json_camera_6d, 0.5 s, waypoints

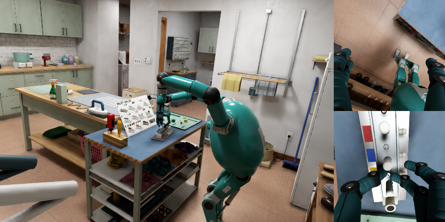R -27 126 1931, -14 96 25, -93 -21 29, 16, tips 0 -12 144, 12 34 147, -12 8 146. L -40 35 1374, -7 95 30, 3 -30 95, 126, tips 0 75 145, 12 -74 147, -12 -74 147. Base. Camera 1597, 7 -95 -29
{"right": {"position": [-0.027, 0.126, 1.931], "rotation": [-0.335, 0.193, -0.922, -0.932, -0.209, 0.295], "gripper": 0.016, "thumb": [0.000, -0.012, 0.144], "index": [0.012, 0.034, 0.147], "middle": [-0.012, 0.008, 0.146]}, "left": {"position": [-0.040, 0.035, 1.374], "rotation": [-0.997, -0.076, 0.003, 0.025, -0.299, 0.954], "gripper": 0.126, "thumb": [0.000, 0.075, 0.145], "index": [0.012, -0.074, 0.147], "middle": [-0.012, -0.074, 0.147]}, "base": [0.000, 0.000, 0.000]}

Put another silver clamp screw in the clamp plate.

{"right": {"position": [-0.026, 0.116, 1.928], "rotation": [-0.335, 0.192, -0.922, -0.932, -0.209, 0.295], "gripper": 0.018, "thumb": [0.000, -0.012, 0.145], "index": [0.012, 0.034, 0.147], "middle": [-0.012, 0.013, 0.147]}, "left": {"position": [-0.040, 0.035, 1.374], "rotation": [-0.997, -0.078, 0.008, 0.031, -0.301, 0.953], "gripper": 0.126, "thumb": [0.000, 0.075, 0.145], "index": [0.012, -0.074, 0.147], "middle": [-0.012, -0.074, 0.147]}, "base": [0.000, 0.000, 0.000]}
